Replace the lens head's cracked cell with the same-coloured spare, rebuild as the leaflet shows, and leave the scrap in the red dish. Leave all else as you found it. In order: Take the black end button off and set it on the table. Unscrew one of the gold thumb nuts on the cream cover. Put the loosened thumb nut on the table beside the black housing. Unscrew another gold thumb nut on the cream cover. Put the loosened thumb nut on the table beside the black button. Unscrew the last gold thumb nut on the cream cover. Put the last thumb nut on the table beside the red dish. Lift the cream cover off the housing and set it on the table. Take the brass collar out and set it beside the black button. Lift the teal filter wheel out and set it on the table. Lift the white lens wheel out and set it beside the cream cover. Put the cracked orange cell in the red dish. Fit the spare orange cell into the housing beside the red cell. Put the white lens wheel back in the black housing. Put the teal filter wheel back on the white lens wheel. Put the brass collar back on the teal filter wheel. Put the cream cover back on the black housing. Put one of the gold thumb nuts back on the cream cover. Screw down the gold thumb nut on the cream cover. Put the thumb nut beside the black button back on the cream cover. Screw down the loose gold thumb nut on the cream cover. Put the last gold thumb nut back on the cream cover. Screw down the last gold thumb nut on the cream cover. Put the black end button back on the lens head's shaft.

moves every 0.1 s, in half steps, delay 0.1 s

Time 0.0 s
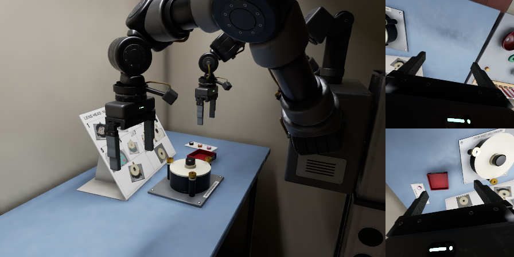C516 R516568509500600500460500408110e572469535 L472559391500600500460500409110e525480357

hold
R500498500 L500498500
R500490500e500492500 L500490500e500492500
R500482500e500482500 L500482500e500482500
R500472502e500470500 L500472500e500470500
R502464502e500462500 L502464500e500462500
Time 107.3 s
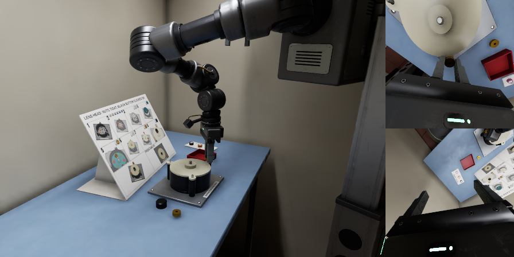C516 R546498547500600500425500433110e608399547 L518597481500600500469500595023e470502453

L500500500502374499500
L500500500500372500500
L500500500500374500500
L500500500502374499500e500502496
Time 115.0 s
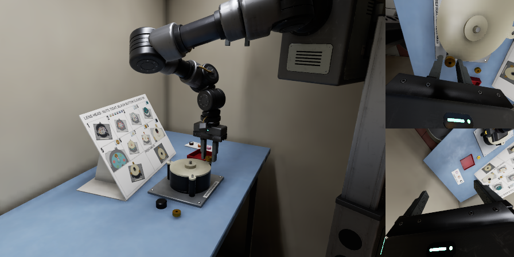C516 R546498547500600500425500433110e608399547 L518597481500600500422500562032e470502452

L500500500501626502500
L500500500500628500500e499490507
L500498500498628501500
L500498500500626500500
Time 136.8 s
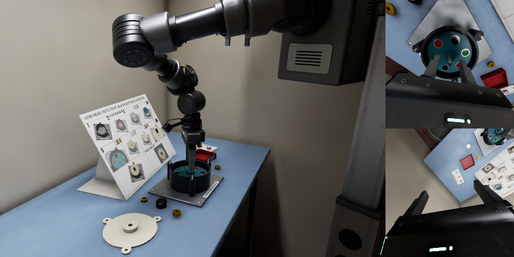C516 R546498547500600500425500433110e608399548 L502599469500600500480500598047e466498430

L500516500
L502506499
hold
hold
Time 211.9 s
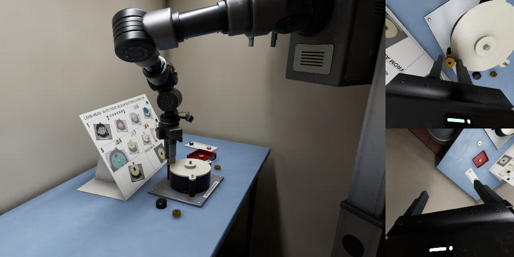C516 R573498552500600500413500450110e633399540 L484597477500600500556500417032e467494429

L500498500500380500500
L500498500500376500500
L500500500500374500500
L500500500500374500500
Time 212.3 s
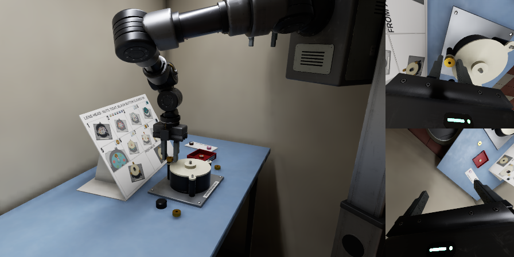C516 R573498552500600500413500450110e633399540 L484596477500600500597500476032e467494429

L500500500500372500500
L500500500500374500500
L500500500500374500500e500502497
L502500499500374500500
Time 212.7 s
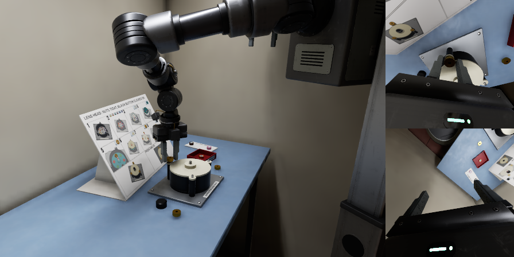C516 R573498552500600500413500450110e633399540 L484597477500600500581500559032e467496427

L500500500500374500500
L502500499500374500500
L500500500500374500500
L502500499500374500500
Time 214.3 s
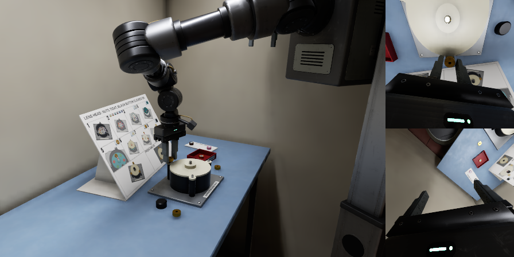C516 R573498552500600500413500450110e633399540 L484597477500600500442500419025e469501425

hold
hold
hold
L500500500500548500500
L500500500500596500500e497490505
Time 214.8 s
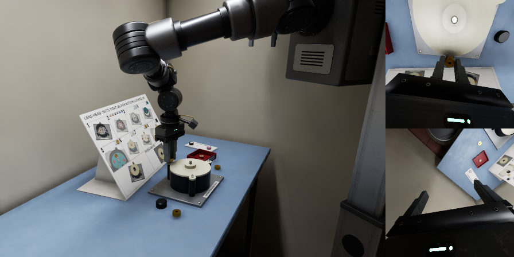C516 R573498552500600500413500450110e633399540 L484597477500600500445500416024e469501425

L500500500500624500500
L500500500500626500500
L501500502500626500500
L501500502500626500500
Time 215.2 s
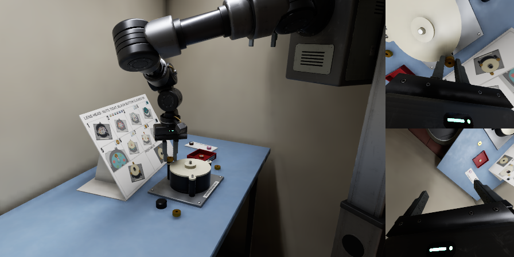C516 R573498552500600500413500450110e633399540 L484597477500600500401500484024e468499425

L501500502500626500500
L501500502499626498500e496490508
L503500500499628498500
L503500500500628500500
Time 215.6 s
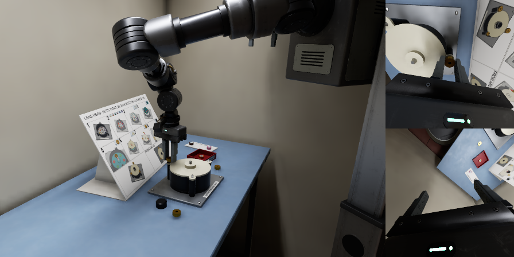C516 R572498552500600500413500450110e633399540 L484597477500600500424500565024e468498426

L503500500500626500500
L503500500500626500500
L503500500500628500500
L503500500500628500500e498492507
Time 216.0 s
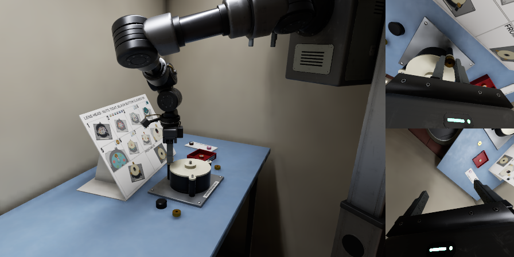C516 R572498552500600500413500450110e633399540 L484597477500600500502500600024e468497426

L503500500500626500500
L503500500498626501500
L502500499500626500500
L502500499500626500500
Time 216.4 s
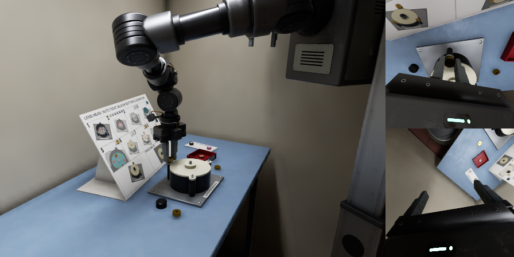C516 R572498552500600500413500450110e633399540 L484597477500600500578500563024e467496427

L502500499500628500500e498490510
L502500499500626500500
L502500499500626500500
L502500499500624500500
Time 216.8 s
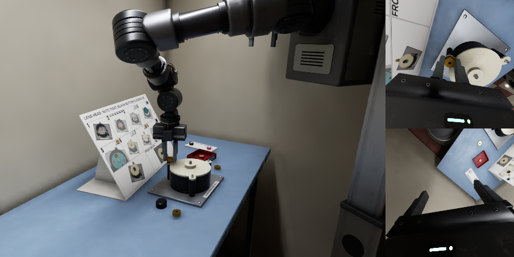C516 R573498552500600500413500450110e633399540 L484597477500600500598500479024e467494428

L502500499500626500500
L502500499500618500500
L500500500498578501500
L500500500498532501510
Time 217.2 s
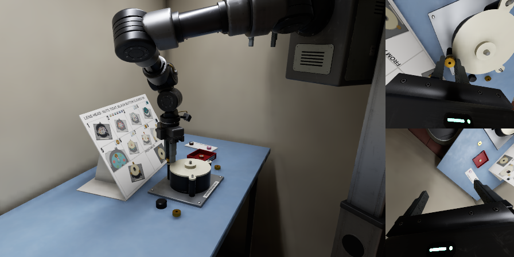C516 R573498552500600500413500450110e633399540 L484597477500600500551500414024e467494429

L500500500500506500509
hold
hold
L500500500500492500500
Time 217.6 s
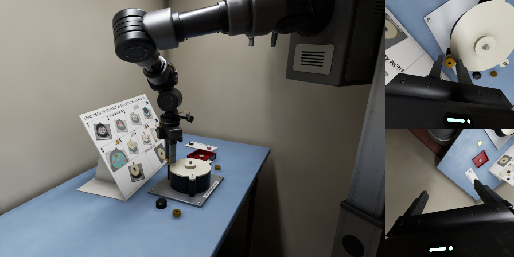C516 R573498552500600500413500450110e633399540 L484597477500600500546500411033e467494429

L500498500500452500500
L500498500500406500500e500500500
L500500500500380500500
L503500500500374500500
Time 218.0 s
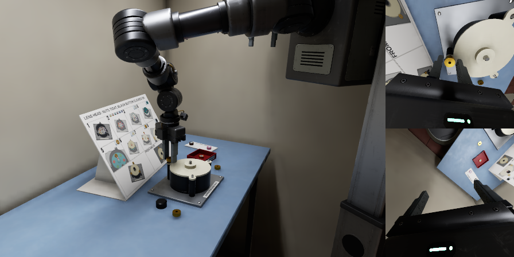C516 R573498552500600500413500450110e633399540 L484597477500600500584500446033e467494429

L500500500500374500500
L500500500500374500500
L500500500500374500500e502504499
L502500499500372500500
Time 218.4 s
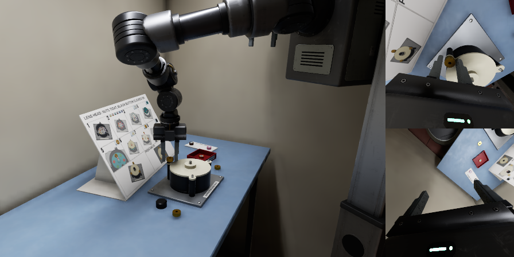C516 R573498552500600500413500450110e633399540 L484597477500600500598500519033e467495428

L500498500500372500500
L500500500498374501500
L500500500498376501500
L503500500500374500500e500502500
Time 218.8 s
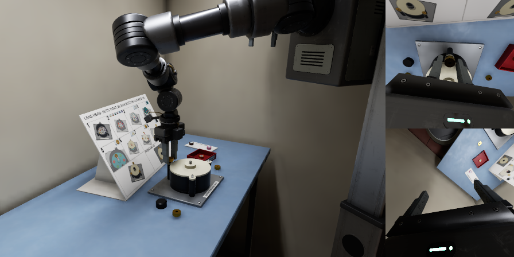C516 R573498552500600500413500450110e633399540 L484597477500600500548500588033e467497427

L502500499500372500500
L500500500500374500500
L500500500500376500500
L500500500500374500500
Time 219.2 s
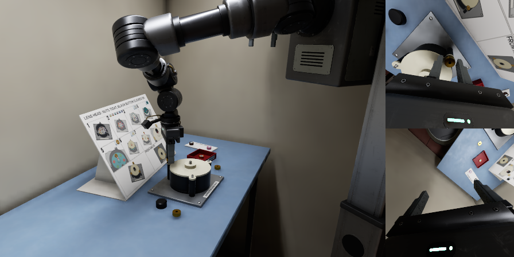C516 R573498552500600500413500450110e633399540 L484597477500600500463500593033e468497427

L500498500500374500500
L500500500500374500500e502502499
L500500500500376500500
L501500502500374500500
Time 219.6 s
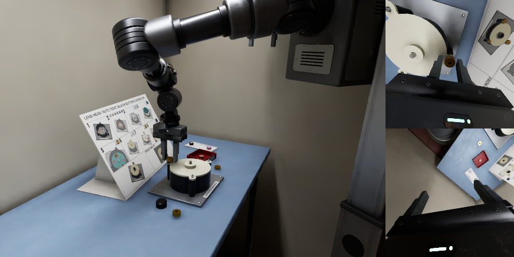C516 R573498552500600500413500450110e633399540 L484597477500600500405500530033e468499426

L502500499500376500500
L500500500500376500500
L502500499500374500500e500502500
L501498502500382500468
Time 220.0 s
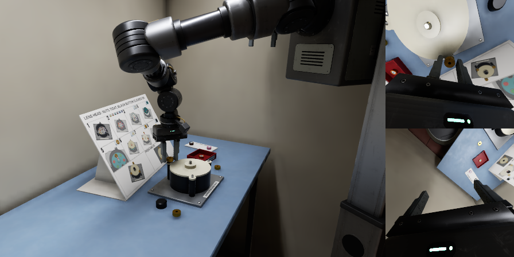C516 R573498552500600500413500450110e633399540 L484597477500600500415500447033e469500425

L501498502500422500500
L500500500500468500500
hold
hold
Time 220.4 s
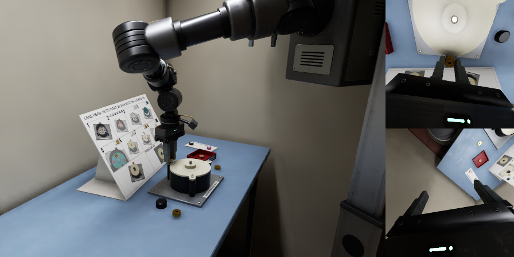C516 R573498552500600500413500450110e633399540 L484597477500600500448500415024e469500425

hold
L502500499500548500500
L502500499500598500500
L502500499500624500500
L502500499500626500500
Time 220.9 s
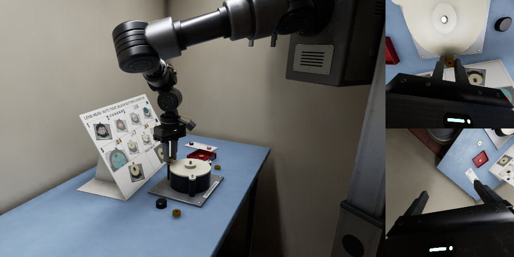C516 R572498552500600500413500450110e633399540 L484597477500600500417500444024e468500425

L502500499500626500500e498490507
L502500499498626501500
L500500500498626501500
L500500500500626500500
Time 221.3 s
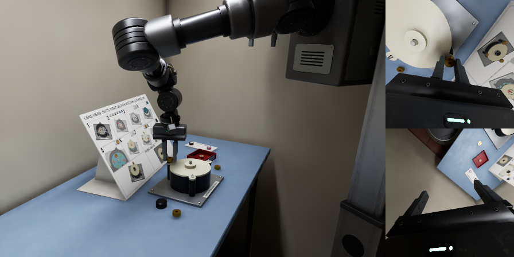C516 R573498552500600500413500450110e633399540 L484597477500600500401500517024e468499426

L502500499500626500500
L502500499500626500500
L502500499498626501500e496490508
L502500499498626501500
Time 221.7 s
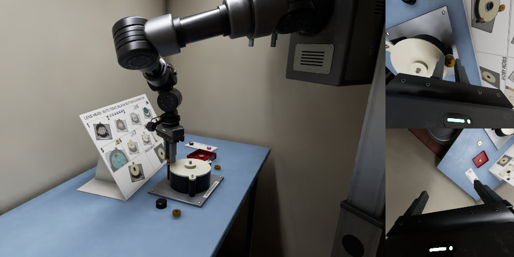C516 R573498552500600500413500450110e633399540 L484597477500600500450500586024e468498426

L502500499500626500500
L502500499499626498500
L502500499499626498500
L502500499500626500500
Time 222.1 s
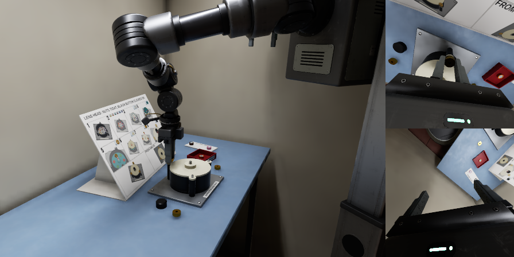C516 R573498552500600500413500450110e633399540 L484597477500600500534500594024e467497427

L502500499500626500500
L502500499500626500500e498490510
L502500499500628500500
L502500499500628500500
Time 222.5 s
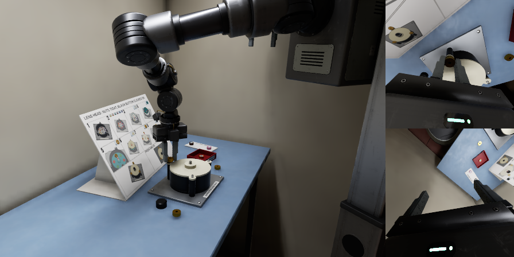C516 R573498552500600500413500450110e633399540 L484597477500600500594500534024e467496428

L502500499498626501500
L502500499500626500500
L502500499500626500500
L500500500500618500500e498490507
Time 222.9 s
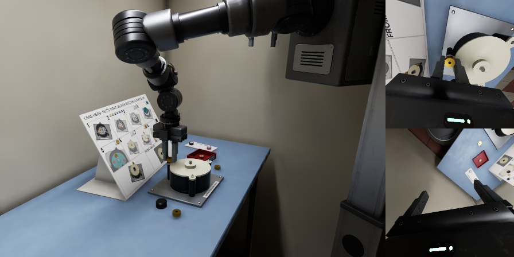C516 R572498552500600500413500450110e633399540 L484597477500600500580500440024e467494429

L500500500500578500500
L500500500500532500510
L502500499500506500509
hold
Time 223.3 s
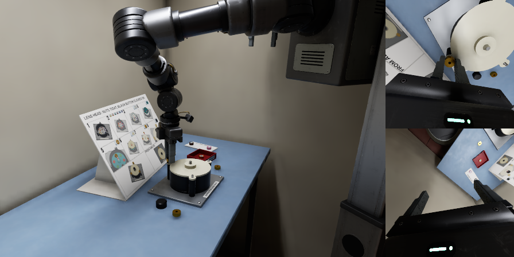C516 R573498552500600500413500450110e633399540 L484597477500600500545500411024e467493429

hold
L501498502500490500500
L500498503500450500500
L500500503500406500500
